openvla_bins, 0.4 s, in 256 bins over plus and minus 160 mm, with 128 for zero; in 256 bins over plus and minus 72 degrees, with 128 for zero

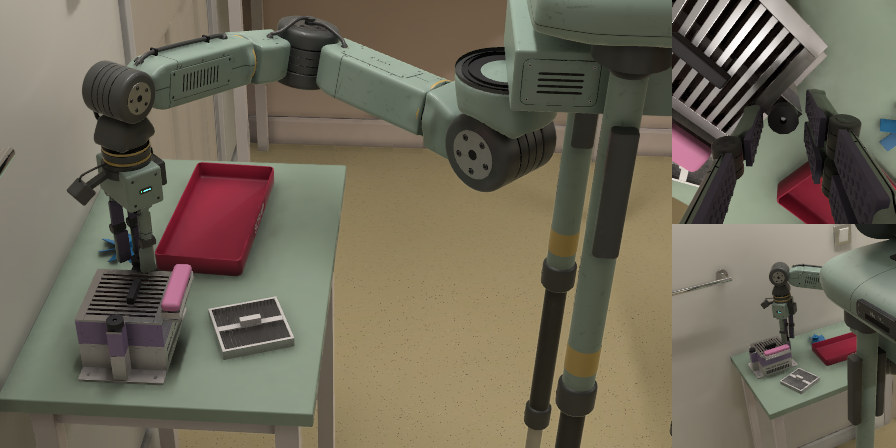R -272 40 1506, 1 84 54, -62 -42 66, 32. Base. Camera 1690, 0 -84 -54

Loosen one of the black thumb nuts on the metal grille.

128 128 128 128 136 133 68 128 128 128
